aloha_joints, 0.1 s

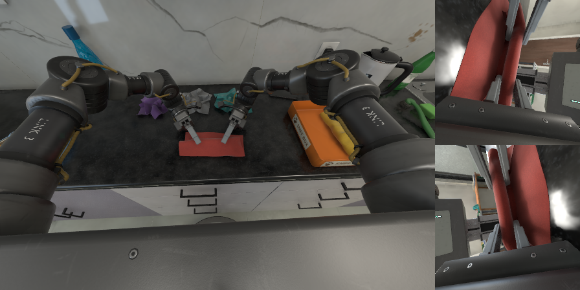R joints 90 11 -121 67 -50 75 86, 464 -49 36, -74 50 -45, 51 0 -86, 26. L joints 91 11 -122 66 -52 76 83, 466 56 36, -75 -49 -44, -51 0 86, 26. Torso joints 684. Base. Head -3 56. Camera 121 -4 517, 56 -3 -83, -5 -100 0
[1.583, 0.184, -2.127, 1.152, -0.914, 1.334, 1.441, 0.24, 1.579, 0.194, -2.107, 1.176, -0.876, 1.307, 1.498, 0.24, 0.684, 0.000, 0.000, 0.000, -0.054, 0.979]

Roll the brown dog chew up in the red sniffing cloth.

[1.566, 0.212, -2.082, 1.197, -0.934, 1.304, 1.466, 0.20, 1.565, 0.215, -2.074, 1.217, -0.890, 1.291, 1.514, 0.20, 0.684, 0.000, 0.000, 0.000, -0.054, 0.979]
